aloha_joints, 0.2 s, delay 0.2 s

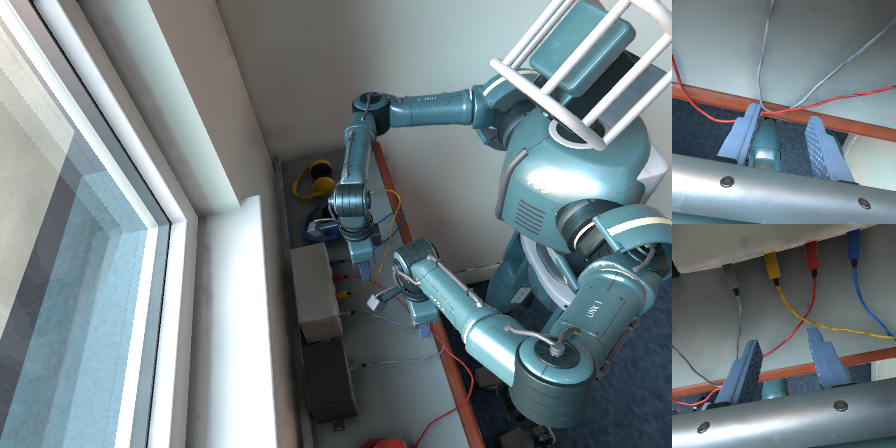R joints 93 16 -86 91 92 -95 76, 451 -11 133, 1 0 -100, -1 -100 0, 44. L joints 116 40 -116 122 104 -73 75, 367 139 111, 0 -1 -100, -1 -100 1, 44. Torso joints 479. Base. Camera 477 626 986, 1 -67 -74, -97 16 -16
[2.031, 0.698, -2.016, 2.129, 1.810, -1.274, 1.310, 0.40, 1.615, 0.277, -1.493, 1.585, 1.605, -1.656, 1.319, 0.40, 0.479, 0.000, 0.000, 0.000]

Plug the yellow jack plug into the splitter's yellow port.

done
